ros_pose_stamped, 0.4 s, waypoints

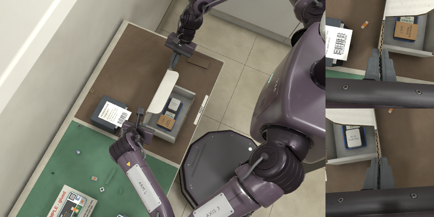R 464 -143 167, 7 52 -85, 100 -9 3, 2. L 465 144 166, 8 -53 -85, -100 -9 -3, 2. Base. Camera 296 472 1345, 10 -34 -94, -91 -41 5
right_pose: {position: {x: 0.4637, y: -0.1425, z: 0.1669}, orientation: {x: -0.706, y: -0.653, z: -0.212, w: 0.174}}
right_gripper: {position: 0.0018}
left_pose: {position: {x: 0.4650, y: 0.1439, z: 0.1659}, orientation: {x: 0.706, y: -0.652, z: 0.215, w: 0.175}}
left_gripper: {position: 0.0021}
base: {forward: 0.0000, left: 0.0000, turn_left: 0.000}

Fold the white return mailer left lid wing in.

right_pose: {position: {x: 0.4382, y: -0.1392, z: 0.1643}, orientation: {x: -0.795, y: -0.525, z: -0.282, w: 0.116}}
right_gripper: {position: 0.0001}
left_pose: {position: {x: 0.4392, y: 0.1390, z: 0.1636}, orientation: {x: 0.797, y: -0.522, z: 0.280, w: 0.115}}
left_gripper: {position: 0.0000}
